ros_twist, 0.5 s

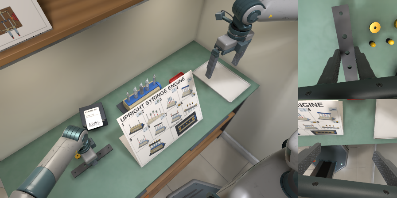R 482 -201 366, 0 0 -100, 0 -100 0, 128. L 516 418 56, 0 0 -100, 98 19 0, 33. Base. Camera 138 333 977, 49 -27 -83, -49 -87 0

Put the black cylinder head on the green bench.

right_twist: {linear: {x: 0.000, y: -0.001, z: 0.000}, angular: {x: 0.00, y: 0.00, z: 0.00}}
right_gripper: {position: 0.128}
left_twist: {linear: {x: 0.000, y: 0.001, z: -0.057}, angular: {x: 0.00, y: 0.00, z: 0.00}}
left_gripper: {position: 0.024}
cmd_vel: {linear: {x: 0.000, y: 0.000}, angular: {z: 0.000}}
